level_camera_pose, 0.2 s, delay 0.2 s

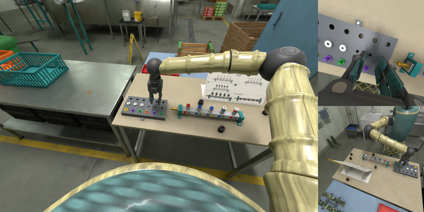R -21 546 547, 0 100 -1, 99 0 -15, 34. Base. Camera 619, 0 74 67, 100 0 0
R495637387500600499599500485034 B500500500

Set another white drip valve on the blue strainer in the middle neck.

R474641390500600500599500485034
